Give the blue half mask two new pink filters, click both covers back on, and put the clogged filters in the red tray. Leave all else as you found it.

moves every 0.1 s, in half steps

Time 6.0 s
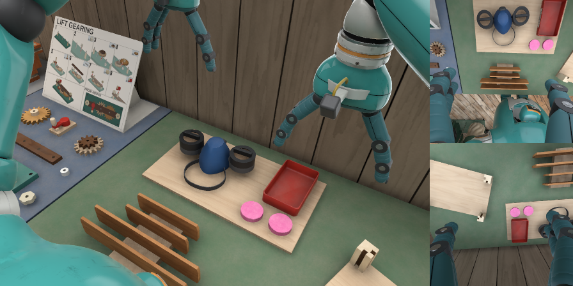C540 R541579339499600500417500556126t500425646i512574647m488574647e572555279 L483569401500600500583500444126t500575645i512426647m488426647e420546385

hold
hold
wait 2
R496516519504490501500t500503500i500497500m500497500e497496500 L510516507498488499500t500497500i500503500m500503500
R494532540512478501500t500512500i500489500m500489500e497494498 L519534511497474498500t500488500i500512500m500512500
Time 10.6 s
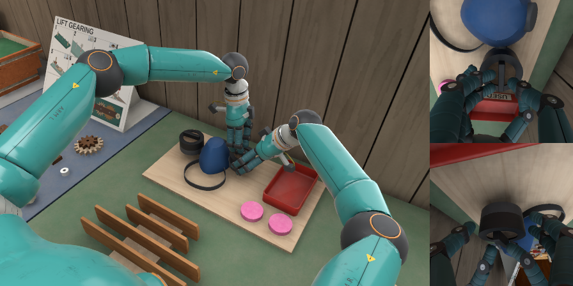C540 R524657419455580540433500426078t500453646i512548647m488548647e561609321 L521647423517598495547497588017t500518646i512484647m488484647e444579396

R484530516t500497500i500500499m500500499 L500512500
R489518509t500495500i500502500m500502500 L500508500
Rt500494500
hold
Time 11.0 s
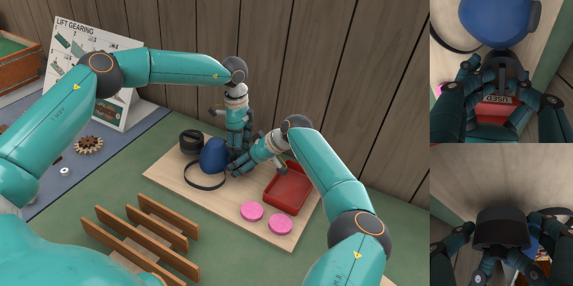C540 R521662421455580540433500426080t500451646i512548647m488548647e558611323 L521649423517598495547497588017t500518646i512484646m488484647e445580396

Rt500504500i500495500m500495500 Lt500495500i500504500m500505500
Rt500506500i500495500m500495500 L500500500i500505500
Ri500495500m500495500 Lt500495500m500506500
Ri500495500m500495500 Lt500495500i500505500m500506500
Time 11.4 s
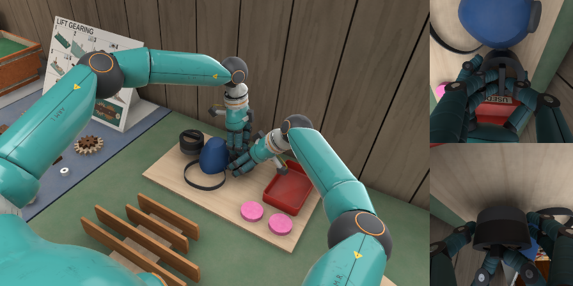C540 R521662421455580540433500426071t500455646i512544647m488544647e558611323 L521649423517598495547497588008t500514646i512488647m488489647e445580396

R500500500t500497500i500495500m500495500 Lt500500499i500501500m500506500
Rt500498500i500499500m500499500 Lt500497499i500502499m500502499
Rt500503500i500498500m500498500 Lt500494497i500504498m500503498
Rt500508500i500495500m500495500 Lt500490496i500505498m500504497
Rt500509499i500494499m500494499
Ri500492499m500493499 Li500505498m500505498
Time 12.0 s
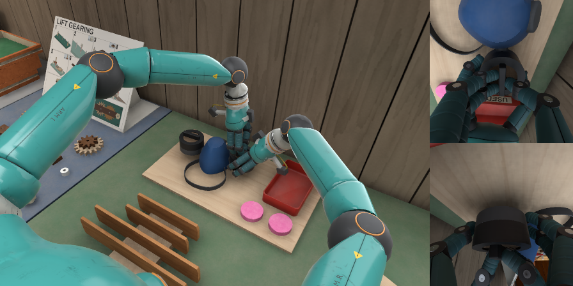C540 R521662421455580540433500426068t500456646i512542647m488541647e558611323 L521649423517598495547497588006t500513645i512489646m488490646e445580396

Rm500492499
hold
Rt500507500
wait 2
Rt500519497i500484498m500485498 Lt500482491i500513494m500513494
Rt500535491i500472494m500472494 Lt500469481i500524487m500524487
R503506500t500546483i500462490m500463490 L500496500t500460470i500532480m500532480
R503512500i500463489m500463489 L500494500i500532481
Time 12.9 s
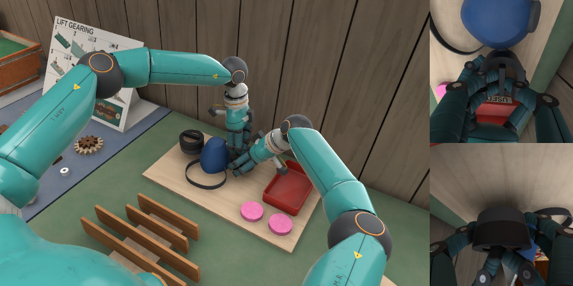C540 R521662421455580541433500426063t500459645i512539646m488539646e558612323 L521649423517598495547497588003t500511645i512490646m488491646e445580396

R501512498t500547482i500460488m500460488 L500488500
R501512498 L500482500
L500474500t500462471
L499482502
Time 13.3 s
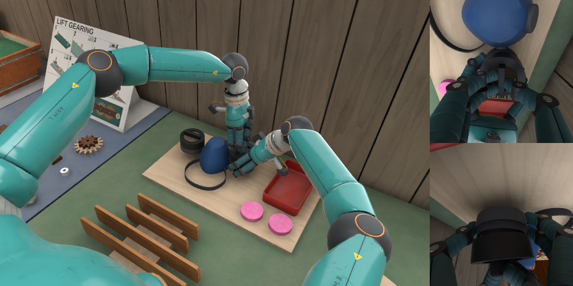C540 R522662421455580540433500426064t500459645i512540646m488539646e558612323 L521646422517598495547497588003t500510644i512490646m488491646e444579396

L500480503
R500504500 L502476501
R500500500 L500472500
R499496502 L500474500
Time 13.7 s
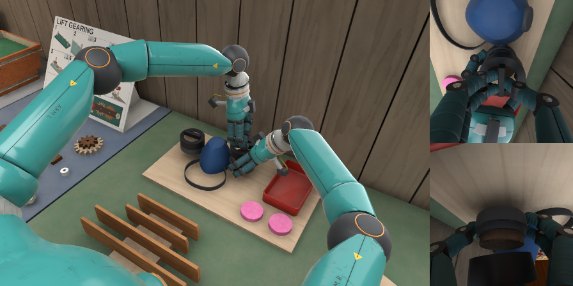C540 R522662421455580540433499426064t500459645i512540646m488540646e558612323 L521641422517598495547497588003t500510644i512490646m488491646e444577395

R500496500 L500484500
R500498500
L500500500
hold
Rt500537489i500468493m500468493 L497498500
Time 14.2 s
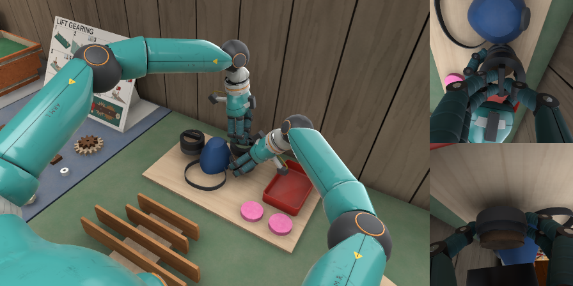C540 R522662421455580540433500426065t500458645i512540646m488540646e558612323 L521639423517598495547497588003t500510644i512490646m488491646e444576395

Rt500513498i500489499m500489499 L482484509
Rt500499500i500501500m500501500 L463470521
Rt500498500i500502500m500502500 L442472530t500463473m500532480
Rt500498500i500503500m500503500 L428484537
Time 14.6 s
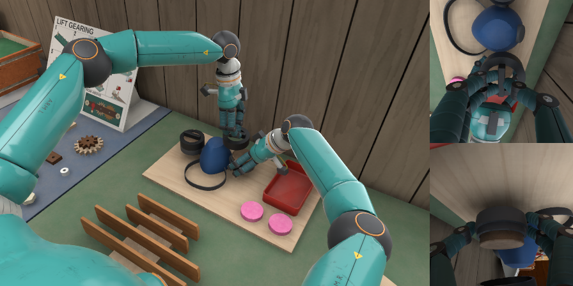C540 R522662421455580540433500426070t500455645i512543646m488542647e558612323 L514634426517598495547497588003t500510644i512490646m488491646e438573396

Rt500497500i500503500m500504500 L420494542
Rt500493500i500508500m500508500 L417498542e435490513
Rt500494501i500506500m500506500 L417500542
R504494498t500497501i500504500 L424498539
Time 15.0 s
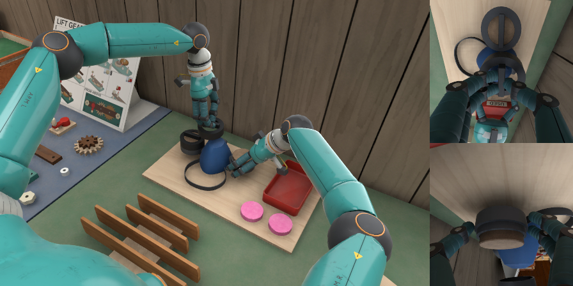C540 R522662421455580540433500426082t500450645i512549647m488548647e558612323 L497634435517598495547497588003t500510644i512490646m488491646e423571399

R518470485 L451500524
R529446472t500501500 L483502507
R541428463e542458464 L500500500
R546424459t500506500i500495500m500496500e541454463
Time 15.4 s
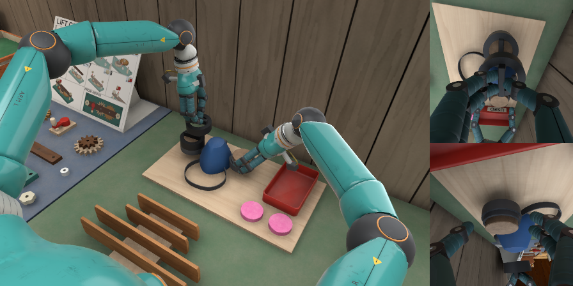C540 R527652416456580541433500426083t500450646i512549646m488549647e564607318 L490634438517598495547497588003t500510644i512490646m488491646e419572400

R546438462494506498500t500505500m500495500
R544460465487512494500i500495500
R542476471482518490500i500496500m500495500
R540486474479522488500t500501500i500497500
